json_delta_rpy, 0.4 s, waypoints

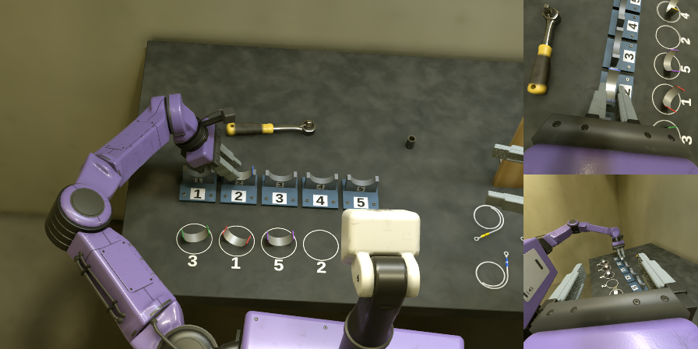R 455 -239 308, 16 98 -7, 99 -16 2, 94. L 584 233 54, 5 -62 -79, -100 -8 -1, 19. Camera -486 159 1516, 59 1 -81, 10 -99 6

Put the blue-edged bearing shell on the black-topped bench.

{"right": {"position": {"x": -0.1, "y": 0.0, "z": 0.1}}, "left": {"position": {"x": -1.1, "y": -0.4, "z": 14.8}, "rotation": {"roll": -0.3, "pitch": 0.4, "yaw": 0.1}, "grip": 0.17}}
